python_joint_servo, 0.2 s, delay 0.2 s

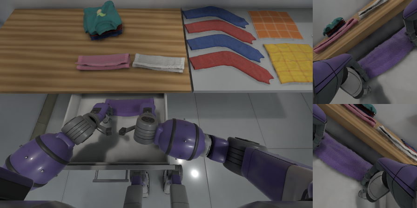R joints 45 15 -75 105 -17 -85 76, 350 49 676, 1 0 -100, 100 1 1, 12, tips 15 33 124, 21 60 126, 4 61 125, -12 61 122. L joints 8 45 -25 121 -1 -53 51, 348 225 676, 1 0 -100, -100 0 -1, 12, tips 15 -34 124, 21 -60 125, 4 -60 125, -13 -61 122. Torso joints 406. Base. Head 0 66. Camera 155 0 1262, 41 0 -91, 0 -100 0
right.servo_j([0.783, 0.261, -1.317, 1.832, -0.292, -1.489, 1.334])
right.gripper.move(0.012)
right.move_thumb(0.015, 0.033, 0.124)
right.move_index(0.021, 0.060, 0.126)
right.move_middle(0.004, 0.061, 0.125)
right.move_ring(-0.012, 0.061, 0.122)
left.servo_j([0.138, 0.787, -0.435, 2.109, -0.020, -0.923, 0.889])
left.gripper.move(0.012)
left.move_thumb(0.015, -0.034, 0.124)
left.move_index(0.021, -0.060, 0.125)
left.move_middle(0.004, -0.060, 0.125)
left.move_ring(-0.013, -0.061, 0.122)
torso.move(0.406)
base.move(0.000, 0.000, 0.000)
head.move(0.001, 1.150)

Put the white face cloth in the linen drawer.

right.servo_j([0.813, 0.248, -1.282, 1.789, -0.245, -1.461, 1.305])
right.move_thumb(0.015, 0.033, 0.125)
right.move_middle(0.004, 0.060, 0.125)
right.move_ring(-0.013, 0.061, 0.122)
left.servo_j([0.218, 0.773, -0.455, 2.062, 0.038, -0.940, 0.851])
left.move_index(0.021, -0.061, 0.125)
